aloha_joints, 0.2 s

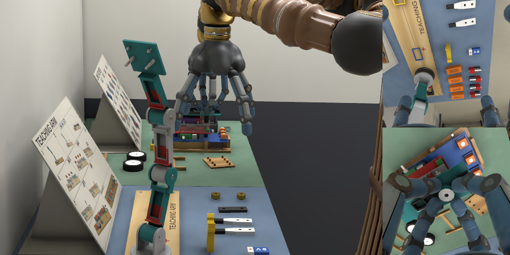R joints -39 107 114 131 -88 -61 165, 494 -356 150, 0 0 -100, -28 96 0, 28, tips 0 -24 179, 24 1 179, 0 24 179, -24 0 178. L joints 75 88 -81 135 95 -98 99, 480 333 287, 0 0 -100, -78 -63 0, 195, tips 0 110 179, 110 0 179, 0 -110 179, -110 0 179. Torso joints 390. Base. Camera 506 1751 652, 2 -96 -27, -100 -2 2
[1.315, 1.544, -1.407, 2.354, 1.665, -1.702, 1.720, 1.00, 0.000, 0.110, 0.179, 0.110, 0.000, 0.179, 0.000, -0.110, 0.179, -0.110, 0.000, 0.179, -0.683, 1.874, 1.983, 2.286, -1.539, -1.065, 2.883, 0.14, 0.000, -0.024, 0.179, 0.024, 0.001, 0.179, 0.000, 0.024, 0.179, -0.024, 0.000, 0.178, 0.390, 0.000, 0.000, 0.000]

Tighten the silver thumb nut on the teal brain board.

[1.315, 1.545, -1.405, 2.353, 1.666, -1.702, 1.720, 1.00, 0.000, 0.110, 0.179, 0.110, 0.000, 0.179, 0.000, -0.110, 0.179, -0.110, 0.000, 0.179, -0.686, 1.882, 1.978, 2.289, -1.543, -1.062, 2.599, 0.14, 0.000, -0.023, 0.179, 0.025, 0.001, 0.179, 0.000, 0.024, 0.179, -0.023, 0.000, 0.179, 0.389, 0.000, 0.000, 0.000]
